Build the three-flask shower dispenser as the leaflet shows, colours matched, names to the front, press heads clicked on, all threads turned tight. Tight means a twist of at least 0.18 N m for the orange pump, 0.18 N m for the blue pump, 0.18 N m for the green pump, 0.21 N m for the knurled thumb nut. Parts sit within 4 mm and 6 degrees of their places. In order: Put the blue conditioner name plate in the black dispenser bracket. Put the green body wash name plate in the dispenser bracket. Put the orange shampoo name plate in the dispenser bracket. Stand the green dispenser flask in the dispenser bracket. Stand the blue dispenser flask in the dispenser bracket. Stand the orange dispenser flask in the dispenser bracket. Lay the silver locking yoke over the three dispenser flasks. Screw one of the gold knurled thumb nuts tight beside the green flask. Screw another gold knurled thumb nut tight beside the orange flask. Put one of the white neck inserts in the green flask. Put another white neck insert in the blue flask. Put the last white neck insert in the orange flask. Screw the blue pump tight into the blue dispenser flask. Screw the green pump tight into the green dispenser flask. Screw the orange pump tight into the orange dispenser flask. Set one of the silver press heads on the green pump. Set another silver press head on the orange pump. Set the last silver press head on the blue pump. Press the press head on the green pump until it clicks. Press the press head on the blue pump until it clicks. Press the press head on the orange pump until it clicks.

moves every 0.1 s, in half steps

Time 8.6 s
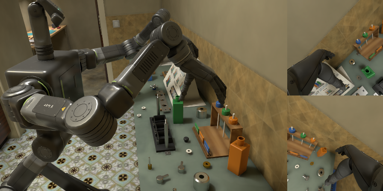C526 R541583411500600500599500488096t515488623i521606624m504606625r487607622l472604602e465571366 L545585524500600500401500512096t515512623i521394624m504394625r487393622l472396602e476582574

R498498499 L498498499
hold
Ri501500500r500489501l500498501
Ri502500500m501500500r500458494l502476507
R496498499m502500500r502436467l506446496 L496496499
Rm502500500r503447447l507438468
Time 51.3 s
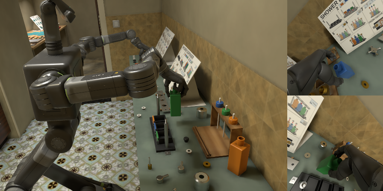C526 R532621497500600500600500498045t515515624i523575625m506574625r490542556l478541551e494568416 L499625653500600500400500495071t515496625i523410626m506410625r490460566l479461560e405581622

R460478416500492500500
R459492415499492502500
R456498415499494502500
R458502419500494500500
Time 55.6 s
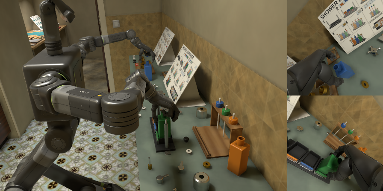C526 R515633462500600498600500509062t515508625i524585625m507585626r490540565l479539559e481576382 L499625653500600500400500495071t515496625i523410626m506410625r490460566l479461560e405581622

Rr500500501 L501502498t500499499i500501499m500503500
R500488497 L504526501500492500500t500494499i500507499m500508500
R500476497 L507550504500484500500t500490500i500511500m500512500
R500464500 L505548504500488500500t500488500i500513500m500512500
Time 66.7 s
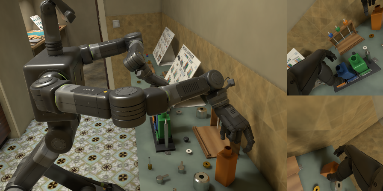C526 R569626406500600499562499421072t515503625i524590625m507590626r490540566l478539559e484575387 L513618481501600500400501492067t515494625i524412625m506412625r490460566l478460559e483568559

R463496475500498500500 L503424554
R474498484 L504462583
R485494493 L505496602
R493496499 L503524603
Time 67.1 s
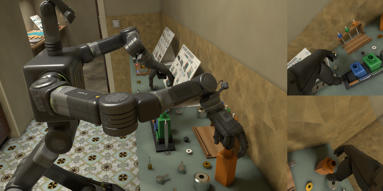C526 R563626402500600500563499422072t515503625i524590625m507590626r490540566l478539559e479575380 L515609497501600500400501492067t515494625i524412625m506412625r490460566l478460559e477564574

L504540599e456530586
L506544598e449528585
L504544596e445530577
L503544598502500501500e441530573
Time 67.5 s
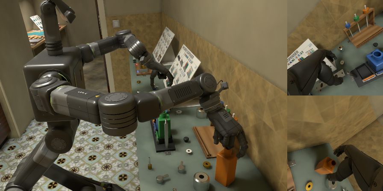C526 R563626402500600500563500422072t515503625i524590625m507590626r490540566l478539559e479575380 L516618518501600499400501492067t515494625i524412625m506412625r490460566l478460559e467571592

L504544599
L506544598
L504546596
L504548596500500500500
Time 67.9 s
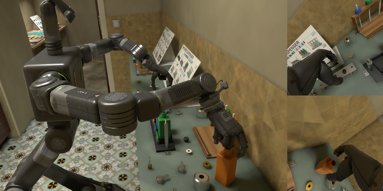C526 R563626402500600500563500422072t515503625i524590625m507590626r490540566l478539559e479574380 L517627537501600500400501492067t515494625i524412625m506412625r490460566l478460559e452577606

L505552589
L504554581e446518531
L502554564e465510518
L501552542e480512509
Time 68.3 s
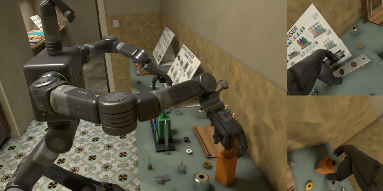C526 R563626402500600499563500422072t515503625i524590625m507590626r490540566l478539559e479575380 L519639555500600500400500492067t515494625i524412625m506412625r490460566l478460559e441581613

L501542524e489516504
L500530510
L497516503
L498506499
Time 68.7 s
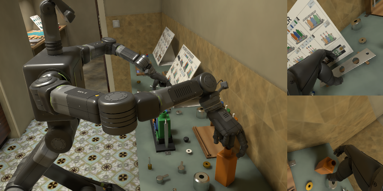C526 R563626402500600499563500422072t515503625i524590625m507590626r490540566l478539559e479574380 L519648560500600500400500492067t515494625i524412625m506412625r490460566l478460559e439584614

hold
hold
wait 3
R498498499 L497498497
hold
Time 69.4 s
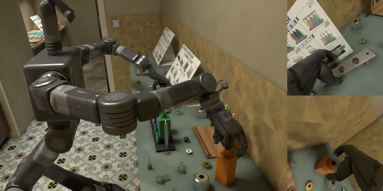C526 R563626402500600499563500422072t515503625i524590625m507590626r490540566l478539559e479574380 L519648560500600500400500492067t515494625i524412625m506412625r490460566l478460559e439584614

L498498499
R498498499
hold
R498502499t500502500i500497500m500497500
R497524500t500508500i500491500m500492500
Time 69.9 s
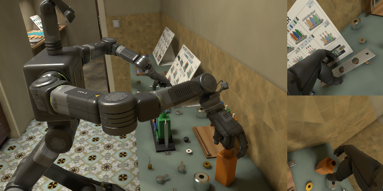C526 R563626402500600500563499422070t515504625i524588625m507589626r490540566l478539559e479575380 L519648560500600500400500492067t515494625i524412625m506412625r490460566l478460559e439584614

R499546502502502501500t500511500i500488500m500488500
R499546502t500511500i500488500m500488500
R500530500t500510500i500495500m500495500
R496516499t500503500i500495500m500494500
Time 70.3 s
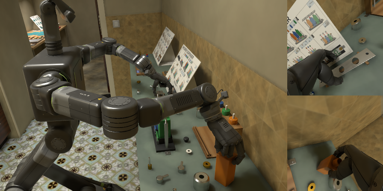C526 R563635402499600500562500422048t515514625i524577625m507577626r490540566l478539559e480578380 L519648560500600500400500492067t515494625i524412625m506412625r490460566l478460559e439584614

R496504499i500498500m500497499
Rt501509499i499493499m499493498r500501498l501500498
Rt501519497i499491499m499491497r500500497
Rt501521496i499491498m499491497l501500497
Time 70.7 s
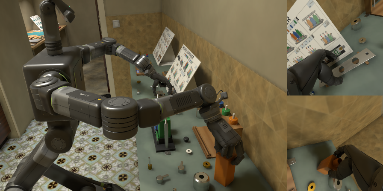C526 R563635402499600500562500421045t515515624i524575625m506575625r490540564l479539557e480579380 L519648560500600500400500492067t515494625i524412625m506412625r490460566l478460559e439584614

Rt501523495i499489498m500489497r500500497
Ri499488498m500488497r500500497l501500498
Rl501501498
Rr500500497l500500498
hold
Rr500501497l500500498
hold
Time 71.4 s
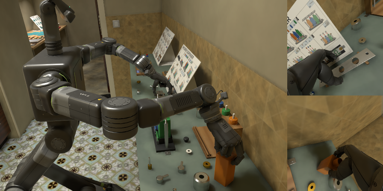C526 R563636402500600500562500421044t515515624i524575625m506575625r490540559l479540553e480579380 L519648560500600500400500492067t515494625i524412625m506412625r490460566l478460559e439584614

R497494500
R497480500r500501498l500501499
R499460502
R494440508501498498500
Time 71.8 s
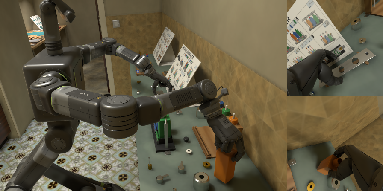C526 R563630403500600500562500422044t515515624i524575625m506575625r490541557l478541552e480577380 L519648560500600500400500492067t515494625i524412625m506412625r490460566l478460559e439584614

R488428518500494500500r499501499l500501499
R479420535500488500500
R471422551500484500500
R463432565500482500500
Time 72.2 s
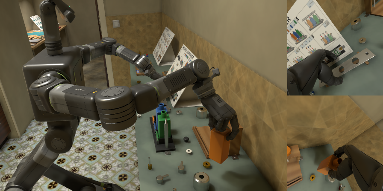C526 R558614411500600500569500428044t515515624i524575625m506575625r490542556l478542551e478571379 L519648560500600500400500492067t515494625i524412625m506412625r490460566l478460559e439584614

R457442576500480500500
R454452581500480500500e506472512
R453458583500480500500e508472519
R453460583500480500500
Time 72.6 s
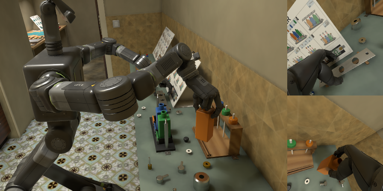C526 R549604429500600500579500439044t515515624i524575625m506575625r490542556l478542551e479565382 L519648560500600500400500492067t515494625i524412625m506412625r490460566l478460559e439584614

R452460585502480501500
R451462582502480501500
R453462583499480502500
R453460583500480500500
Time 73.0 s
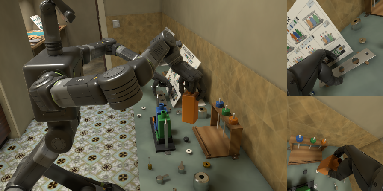C526 R540597445500600500587500450044t515515624i524575625m506575625r490542556l478542551e482560388 L519648560500600500400500492067t515494625i524412625m506412625r490460566l478460559e439584614

R452460585502480501500
R451462582502480501500e509460543
R451462582500480500500e503448547
R451460582500480500500e505458551
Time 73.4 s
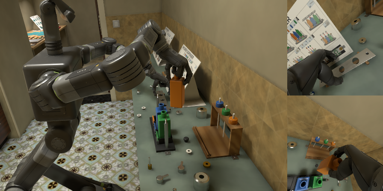C526 R529588466500600500594500465044t515515624i524575625m506575625r490542556l478542551e484551397 L519648560500600500400500492067t515494625i524412625m506412625r490460566l478460559e439584614

R453462583502480501500e506464556
R453462583502480501500e496450556
R453466583500480500500e493450559
R451486582500480500500
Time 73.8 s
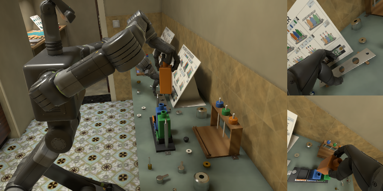C526 R520582482500600500598500478044t515515624i524575625m506575625r490542556l478542551e484542410 L519648560500600500400500492067t515494625i524412625m506412625r490460566l478460559e440584614

R451510579502480501500
R464546561502480501500
R476576539501480498500
R488594518501480498500
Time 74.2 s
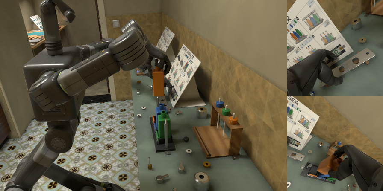C526 R512591497500600499600500493044t515515624i524575625m506575625r490542556l478542551e487544419 L519648560500600500400500492067t515494625i524412625m506412625r490460566l478460559e440584614

R493598505502482501500
R497596497502484501500
R498586496501486498500
R497572497500490500500
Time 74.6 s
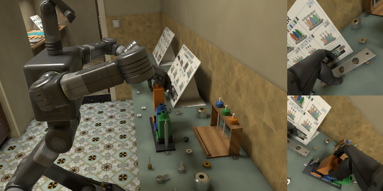C526 R512614497500600500600500506044t515515624i524575625m506575625r490542556l478542551e491555417 L519648560500600500400500492067t515494625i524412625m506412625r490460566l478460559e440584614

R497556497500494500500
R498540499
R498524499
R497510497
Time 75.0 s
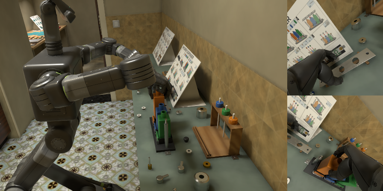C526 R512622498500600500600500508044t515515624i524575625m506575625r490542556l478542551e492561417 L519648560500600500400500492067t515494625i524412625m506412625r490460566l478460559e440584614

hold
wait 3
R500496497
R501496496
hold
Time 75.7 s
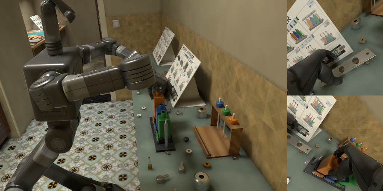C526 R512622497500600500600500508044t515515624i524575625m506575625r490542556l478542551e492561417 L519648560500600500400500492067t515494625i524412625m506412625r490460566l478460559e440584614

hold
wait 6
R498506499
R499514502501500498500
R499524502
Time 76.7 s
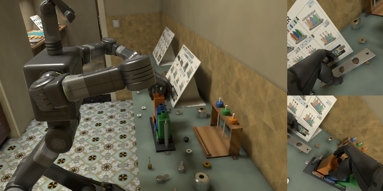C526 R512624498500600500600500508044t515515624i524575625m506575625r490542556l478542551e493562417 L519648560500600500400500492067t515494625i524412625m506412625r490460566l478460559e440584614

R500530500
R498532499
R498530499
R497522497
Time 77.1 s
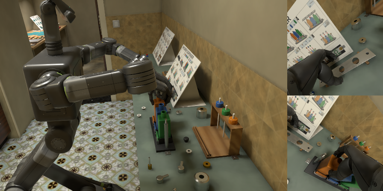C526 R512631498500600500600500508044t515515624i524575625m506575625r490542556l478542551e494566418 L519648560500600500400500492067t515494625i524412625m506412625r490460566l478460559e440584614

R498510496
R498502496
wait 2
Rt501511499i499494499m500495499
Rt500499500i500499500m500499500
Ri500501500m500501500
Rt500499500i500502500m500502500
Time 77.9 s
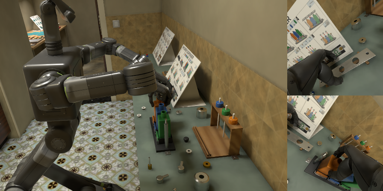C526 R512632498500600500600500508048t515513624i524576625m506576625r490542556l478542551e494567418 L519648560500600500400500492067t515494625i524412625m506412625r490460566l478460559e440584614

Rt500499500i500503500m500503500
Rt500498500i500503500m500503500
Rt500494500i500508500m500508500r500500503l501498502
R498498499t500495500r500499504l501497503
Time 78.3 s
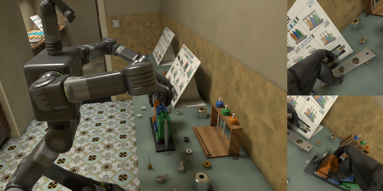C526 R512633498500600500600500508057t515510624i524582625m506582625r490542557l478541552e494567418 L519648560500600500400500492067t515494625i524412625m506412625r490460566l478460559e440584614

Rt500497500r500498508l501498505
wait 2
Rr500500502l500500502
Rr500500502
Rl500500502
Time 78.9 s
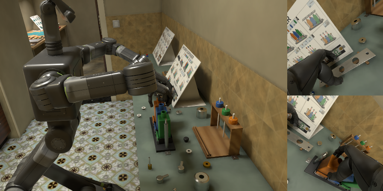C526 R512633498500600500600500508062t515508624i524585625m506585625r490540565l478539558e494567418 L519648560500600500400500492067t515494625i524412625m506412625r490460566l478460559e440584614

hold
R498492499l501500502 L498512496t500495500i500506500m500506500
R498482499 L499538494502500501500t500489500i500511500m500511500
R497470497 L498550496t500488500i500512500m500512500
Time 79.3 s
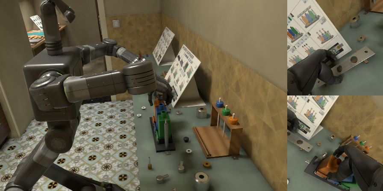C526 R512631498500600500600500508062t515508624i524585625m506585625r490540566l479539559e494566418 L519652559500600500400500492058t515490625i524417625m506417625r490460566l478460559e441586613

R498460496 L498538499500500500500t500489500i500512500m500512500
R500456497 L498522499t500490500i500512500m500512500
R498458499 Lt500491500i500511500m500511500
R498464499 Lt500495499i500502499m500502499
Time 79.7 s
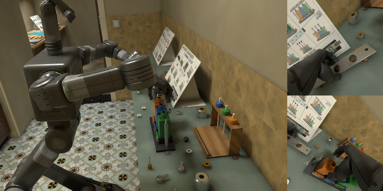C526 R512622498500600501600500508062t515508624i524585625m506585625r490540566l479539560e493561417 L519658559500600500400500492038t515482625i524429626m506429627r490460566l478460559e441588612

R498472499 Lt502480495i499506498m500506497r500499498l501500498
R498482499 Lt503467489i498512496m500512494r500500497
R498490499 Lt503465488i498516496m499515494l501500497
Lt503465488i498520495m499519493r500500497
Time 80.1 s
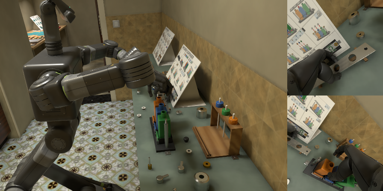C526 R512619498500600500600500508062t515508624i524585625m506585625r490540566l479539560e492559417 L519658559500600500400500492036t515479624i524428625m507428625r490460564l479460557e441588612

Lr500500497l500500498
Lr500500497l500500498
Lr500500497l500500498
hold
Lr500499497l500499498
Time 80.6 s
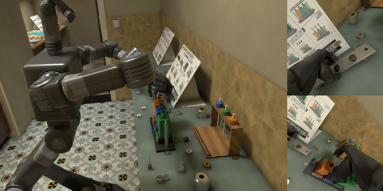C526 R512619498500600500600500508062t515508624i524585625m506585625r490540566l479539560e492559417 L519658559500600500400500492036t515479624i524429626m506429625r490460560l479460554e441588612

hold
hold
R501488483t500505500i500495500m500495500 L500480497r499499499l500499498
R503476464 L500460497
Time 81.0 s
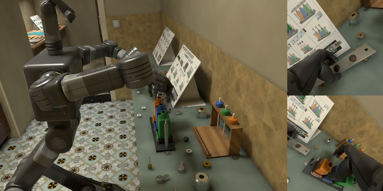C526 R512618497500600500600500508061t515508624i524584625m506584625r490540566l479539560e492559415 L519657559500600500400500492036t515480624i524429626m506429625r490459557l478459552e441588613

R507464447t500505500i500495500m500495500 L499436494e497472503
R509458435t501504500 L499422489r500499499
R511450424t501516498i499493499m500493498r500501498l500500498 L505410478
R511444416t500503500i500498500m500498500r500501500l500501500 L509408464
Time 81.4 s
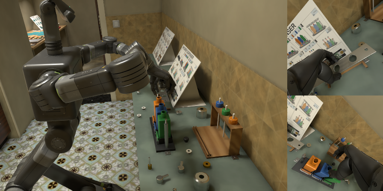C526 R514610484500600501600499508047t515516624i524578625m506578625r490540566l479539559e487556401 L520642557500600500400500492036t515480624i524429626m506429625r490458556l478459551e441582613

R512440412t500498500i500501500m500501500l500500501 L515414443
R514440410r500500501l500500501 L521426427e560468464
R514442410 L525444415e570468452
R512442412 L525458407
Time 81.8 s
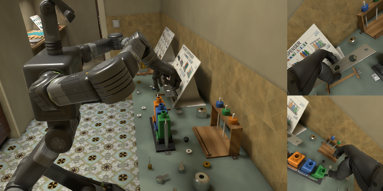C526 R518595462500600501600500508049t515515624i524579625m506579625r490541566l478539560e477553384 L525625540500600500400500492036t515480624i524429626m506429625r490458556l478459551e453576606

R511442416 L518466401
R509448422 L511470401
R508456437 L501470400e561478431
R506466451 L491470403e554476431
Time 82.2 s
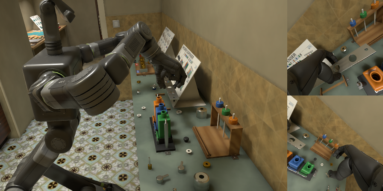C526 R520586447500600501600500508050t515514624i524579625m506579625r490540566l478539560e468554373 L527619519500600500400500492036t515480624i524429626m506429625r490458556l478459551e468572591

R505474465e480494484 L481470402t504464488r500499499e551478428
R501482480e486492491 L472470405e542478429
R499490492 L463472406e538476425
R497496497 L461478409
